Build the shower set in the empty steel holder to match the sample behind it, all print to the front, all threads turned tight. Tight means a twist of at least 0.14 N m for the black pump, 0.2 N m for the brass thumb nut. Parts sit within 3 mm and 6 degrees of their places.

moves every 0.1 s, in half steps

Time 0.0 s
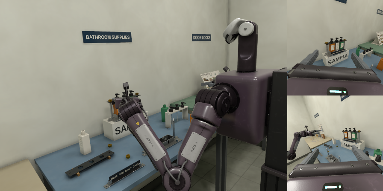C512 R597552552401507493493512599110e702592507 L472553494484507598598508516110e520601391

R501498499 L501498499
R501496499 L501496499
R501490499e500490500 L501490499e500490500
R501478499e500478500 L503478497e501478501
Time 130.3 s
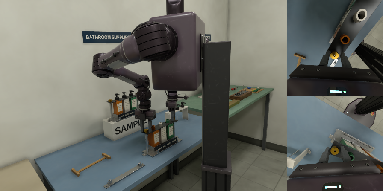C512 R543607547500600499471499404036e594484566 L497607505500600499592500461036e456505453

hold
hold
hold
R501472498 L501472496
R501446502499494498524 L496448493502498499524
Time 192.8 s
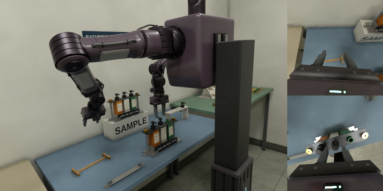C512 R519592526500600500581500559044e565481567 L423582490464577553582500557060e448490386

R503498500500390500500
R503500500500390500500e495494497
R503500500498388501500
R503498500498388501500e500502500
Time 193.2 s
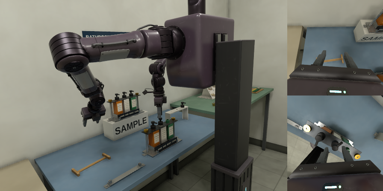C512 R519592526500600500510500600044e563477566 L423583490464577553582500557060e448491386

R504498499500390500500
R504500499500390500500e495496497
R502498499500390500500e501508502
R502498499498390501500
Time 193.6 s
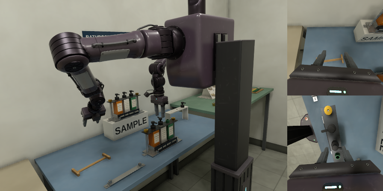C512 R519592526501600500433501574044e563477566 L423583490464577553582500557060e448491386

R503498500498390501500e500502500
R504506502501396502500e497510500
R503548500500436500500e494548502
R503582500500478500500e495582504
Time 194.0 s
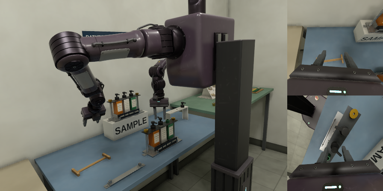C512 R519599526501600500403501524044e563481566 L423583490464577553582500557060e448490386

R504564499e498564501
Re501522502
hold
R504498499500500500482
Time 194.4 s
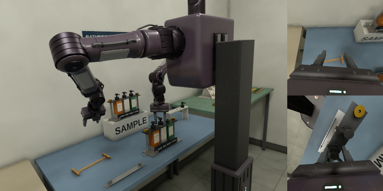C512 R520604526500600500403500523044e563489566 L423583490464577553582500557060e448490386

hold
hold
hold
hold
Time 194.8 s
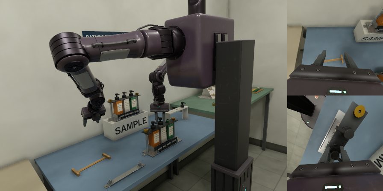C512 R520604526500600500403501523031e563489566 L423583490464577553582500557060e448490386

hold
hold
R503500500500500500493
R503500500500500500504
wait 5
R503500500500546500500
R502500499500594500500
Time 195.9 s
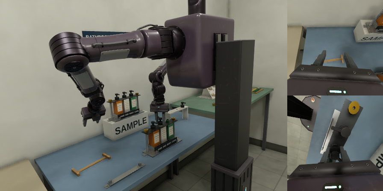C512 R520604526501600500411501545031e563490566 L423583490464577553582500557060e448490386

R503500500501610502500
R503500500501610502500
R503500500500610500500
R502500499500610500500
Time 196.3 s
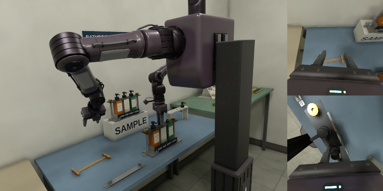C512 R520605526500600500474500597031e568498568 L423583490464577553582500557060e448490386

R502500499500610500500
R502500499500612500500e513524500
R503500500500612500500
R503500500501610502500
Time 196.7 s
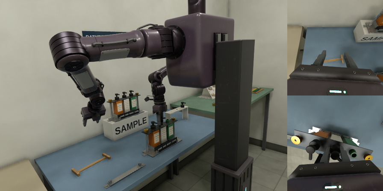C512 R520605526501600500546500589031e572504568 L423583490464577553582500557060e448490386

R502500499501610502500
R502500499500610500500
R503500500500610500500e510522497
R503500500500610500500e506514498
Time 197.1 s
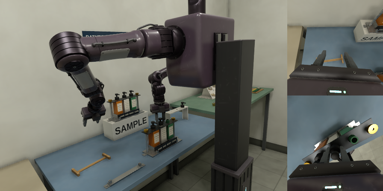C512 R520605526500600500599500516031e575509567 L423583490464577553582500557060e448490386

R502500499500610500500e496502498
R502500499500612500500
R502500499500610500500e497498500
R503500500500610500500
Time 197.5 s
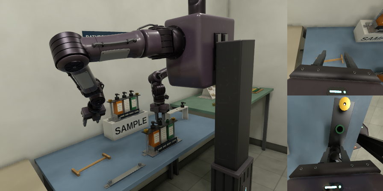C512 R520605526500600500584500446031e575510567 L423583490464577553582500557060e448490386

R503500500500612500500e497498500
R503500500500612500500e497498500
R502500499500610500500e500502500
R502500499500610500500e497500500
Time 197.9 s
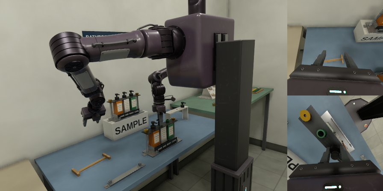C512 R520605526501600500505500400031e575510567 L423583490464577553582500557060e448490386

R502500499501610502500
R502500499501602502513e507516496
R503500500500564500500
R501500502498524501500
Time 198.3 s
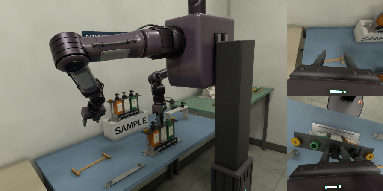C512 R519605526500600500448500414041e576512566 L423583490464577553582500557060e448490386

hold
R504490499
R504450499e486452512
R503416500500492500500e477408519
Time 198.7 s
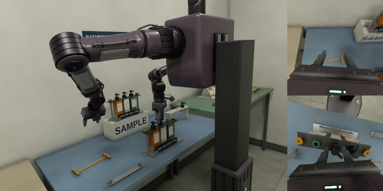C512 R519598526500600500448500414044e576508568 L423583490464577553582500557060e448490386

R503436500500454500500e473408512
R504476499500416500500e480438504
R504496499500398500500e482466497
R503500500500394500500
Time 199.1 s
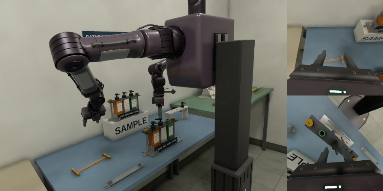C512 R519593526500600500508500400044e572494569 L423583490464577553582500557060e448490386

R503500500500394500500
R503500500500394500500
R504498499500394500500
R503498500500394500500
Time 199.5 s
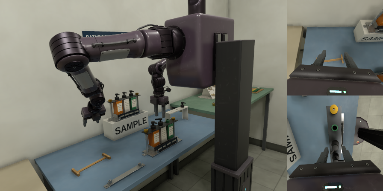C512 R520593526500600500571500429044e570490569 L423583490464577553582500557060e448490386

R502498499500394500500
R503500500500394500500
R503500500498394501500e488472495
R503498500500394503500
